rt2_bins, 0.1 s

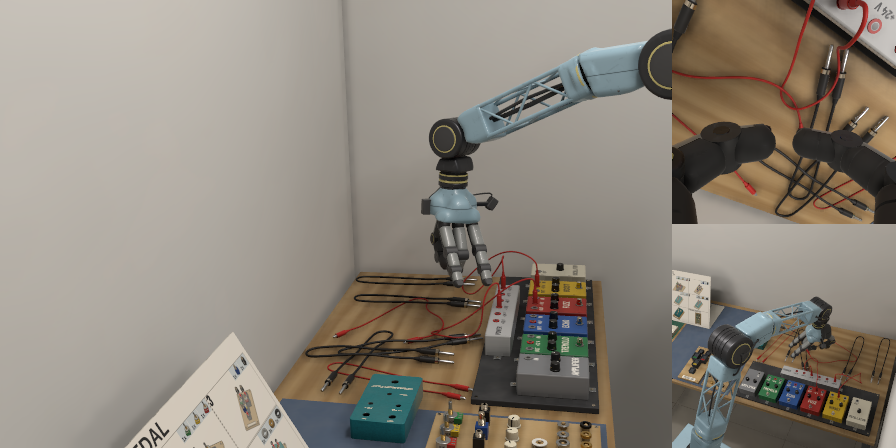R 748 -132 137, 5 7 -100, -62 78 2, 12, tips 0 -18 158, 30 124 157, 0 16 160, -30 125 157. Base. Camera 241 1500 722, 41 -87 -27, -91 -41 -5

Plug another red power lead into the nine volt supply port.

0 144 136 127 130 127 132 235 128 128 128 128 128 128 128 128 128 128 128 128 128 128 128
